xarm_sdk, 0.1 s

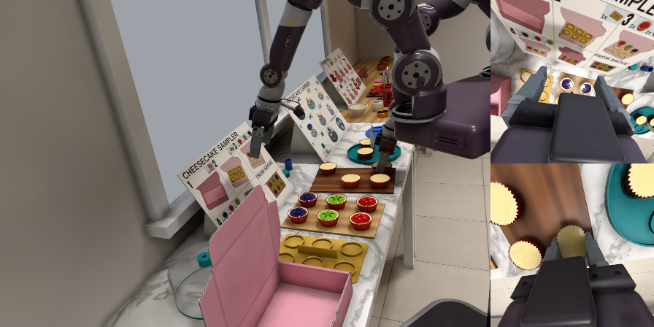R 356 -4 36, 25 15 -96, 53 -85 0, 47. L 396 449 261, 27 20 -94, 61 -79 0, 94. Base. Camera -563 995 686, 82 -42 -39, -51 -84 -17
right.set_servo_cartesian([356.3, -3.8, 35.6, 179.9, -17.0, 32.1])
right.set_gripper_position(426)
left.set_servo_cartesian([396.0, 448.8, 261.0, 179.8, -19.5, 37.7])
left.set_gripper_position(850)
base.move(0.0, 0.0, 0.0)

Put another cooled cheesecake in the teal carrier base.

right.set_servo_cartesian([356.3, -3.5, 56.8, 179.9, -17.0, 32.0])
right.set_gripper_position(561)
left.set_servo_cartesian([395.8, 448.6, 261.2, 179.8, -19.6, 37.7])
base.move(0.0, -0.1, 0.0)
